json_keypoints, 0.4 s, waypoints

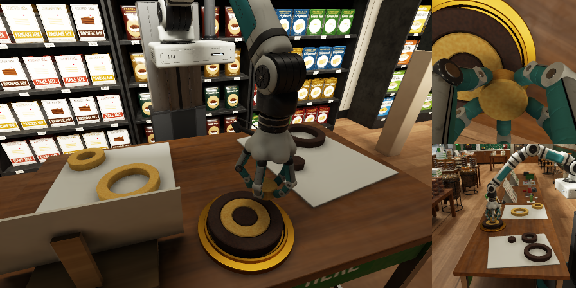R 692 42 103, 0 0 -100, 56 83 0, 49, tips 0 -34 146, 30 -10 146, 19 26 147, -19 26 146, -30 -10 146. Base. Camera 1014 -206 431, -82 32 -48, 37 93 -1
{"arm": {"points": [692.6, 41.8, 222.9, 673.0, 13.4, 102.8, 711.7, 71.0, 102.9], "thumb": [0.0, -34.0, 146.3], "index": [30.2, -10.1, 146.3], "middle": [18.7, 25.5, 146.7], "ring": [-19.2, 26.2, 146.3], "little": [-30.4, -10.0, 146.3]}, "base": [0.0, 0.0, 0.000]}

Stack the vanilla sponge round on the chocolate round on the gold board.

{"arm": {"points": [705.7, -11.4, 210.2, 690.5, -34.1, 90.3, 720.8, 11.0, 90.2], "thumb": [0.0, -31.8, 145.7], "index": [26.2, -8.6, 145.1], "middle": [15.5, 21.7, 145.1], "ring": [-16.6, 22.3, 145.0], "little": [-25.5, -8.6, 145.0]}, "base": [-0.1, -0.2, 0.000]}
